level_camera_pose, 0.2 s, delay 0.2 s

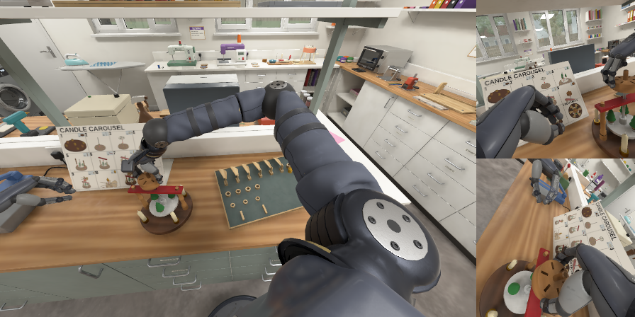R -301 424 357, 0 100 1, -96 0 29, 64, tips 15 9 124, 24 89 125, 7 88 125, -10 42 56, -22 42 51. L -534 426 292, 53 78 34, 0 40 -92, 5, tips 15 -37 125, 21 -57 126, 4 -57 126, -12 -57 122, -28 -60 109. Base. Head -41 43. Camera 637, 0 68 73, 100 0 0
R425606339500600501404500529064t500500500i500500500m500500500r500500500l500500500 L367606323553578534500540408005t500500500i500500500m500500500r500500500l500500500 B500500500 E500500

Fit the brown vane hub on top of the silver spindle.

R425605339500600501404500529071t500496500i500504500m500504500r500500501 Lt500501501l500501500
